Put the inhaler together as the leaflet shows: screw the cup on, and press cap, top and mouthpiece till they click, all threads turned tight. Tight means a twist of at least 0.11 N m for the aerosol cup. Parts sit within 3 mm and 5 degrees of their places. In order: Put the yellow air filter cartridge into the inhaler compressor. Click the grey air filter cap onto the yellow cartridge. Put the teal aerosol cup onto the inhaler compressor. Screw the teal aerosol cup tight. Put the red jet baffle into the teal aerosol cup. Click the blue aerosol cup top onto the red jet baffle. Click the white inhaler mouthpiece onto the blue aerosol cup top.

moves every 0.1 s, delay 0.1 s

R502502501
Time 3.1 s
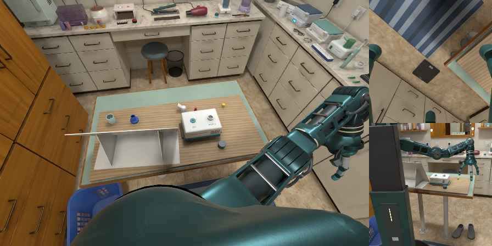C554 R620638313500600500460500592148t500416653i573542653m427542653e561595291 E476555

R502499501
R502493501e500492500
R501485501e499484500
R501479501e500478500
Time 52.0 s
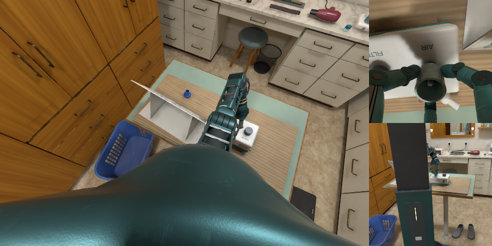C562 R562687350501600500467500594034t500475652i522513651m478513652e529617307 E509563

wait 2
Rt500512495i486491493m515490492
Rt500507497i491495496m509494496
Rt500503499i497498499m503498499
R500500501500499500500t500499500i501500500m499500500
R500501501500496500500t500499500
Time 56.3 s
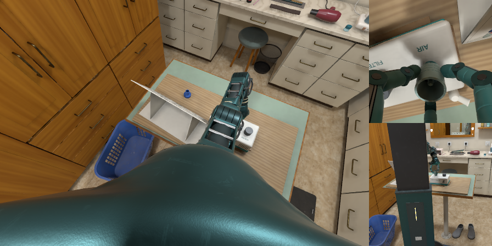C562 R562687350500600500479500598034t500475651i522513651m478513652e531613309 E509563

Rt500510496i487492494m514492494
R500500500500498500500t500503499i495497498m505497498
R500500500500496500500t500499500i501500500m499500500
R501500500500490500500t500499500
R501501501500471500500t500498500i501501500m499501500
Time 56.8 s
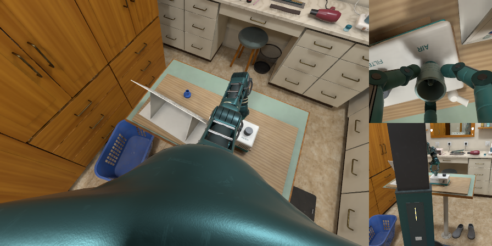C562 R562687350500600500476500597036t500474652i523513652m477514652e531613309 E509563

R500502501501453500500t500498500i501501500m499501500
R499502500501444500500t500494500i505503500m495503500
R499501500500441500500t500493500i507504500m494503500
R500501500500441499500m495503500
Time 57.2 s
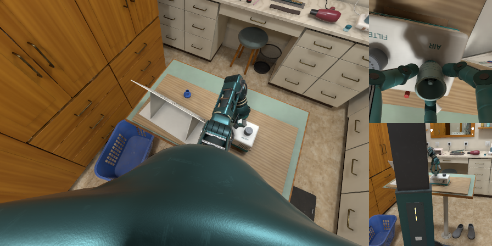C562 R562687350500600501433499574040t500472652i525514652m475514652e524625301 E509563

R500502499500441499500
R500502499500441500500
R501501500500443500500t500499501
R501501500501451500500
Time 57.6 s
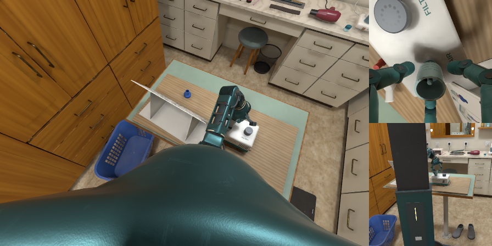C562 R562687350499600499401499484054t500465652i531518652m470517652e519635287 E509563

R500501500501462500500
R500501500501479500500
R500502500500493500500
R500502500500499500500
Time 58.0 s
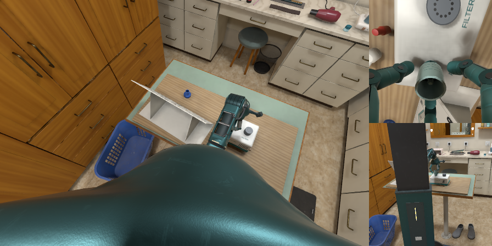C562 R562687350500600500425500434055t500464653i531518652m470518652e519638280 E509563

hold
Rt500503500i498499501m502499501
Rt500509500i494496501m507496501
R500501500500502500500t500513500i490494500m510494500
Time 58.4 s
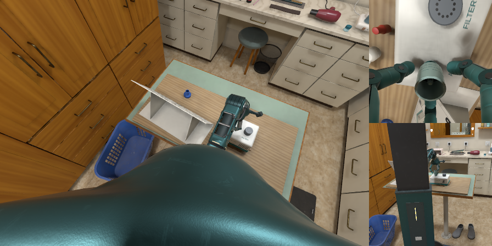C562 R563687350500600500425500434054t500465653i531518652m470517652e519638280 E509563

R500501500500504500500t500511500i489494500m510494500
R500501501500510500500t500504499i494497498m506496498
R500502500500529501500t500508496i491495495m512493494
R499502500500547501500t500510494i488493493m514492492
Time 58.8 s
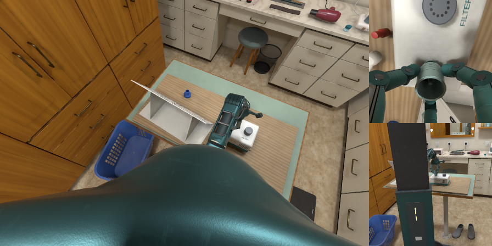C562 R563687350500600500417500444036t500474653i523513653m477513653e519638281 E509563

R500502500499556500500t500512495i488493494m514491493
R500501501499559500500t500513495i486492494m516490492
R500500501500560499500t500514494i484491492m518489490
R500501501500559499500t500515494i483490492m519488490
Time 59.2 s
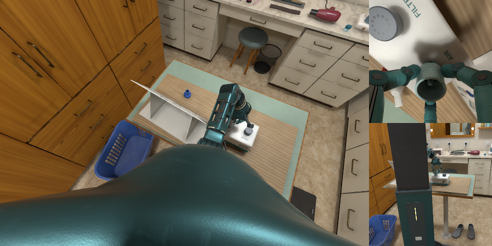C562 R562687350499600500403499523034t500475652i522513651m478513652e520633291 E509563

R500501501499559500500
R500500501500557501500
R500500500500549500500
R500500500499538500500
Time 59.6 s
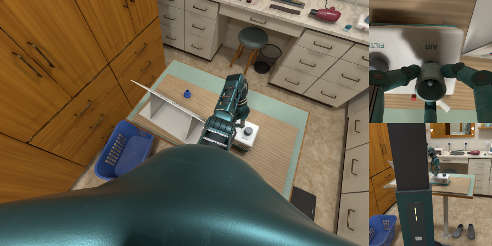C562 R562687350500600501454500589034t500475652i522513651m478513652e527620305 E509563

R501500500499522500500
Rt500512495i486492494m516490492
Rt500510496i488493495m514491494
Rt500512495i486491493m516490492
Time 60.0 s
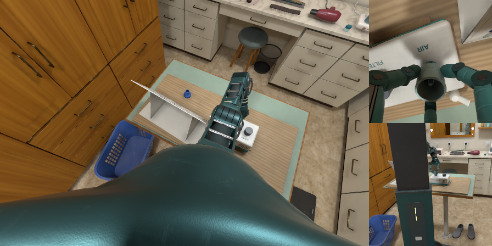C562 R562687350501600499479501598034t500475652i522513652m478513652e531612310 E509563

Rt500510496i488493495m513492494
Rt500503499i496498499m505497498
R500500501501498500500t500499500i501500500m499500500
R500501500500496500500t500499500
R500501500500490500500t500499500i501501500m499501500
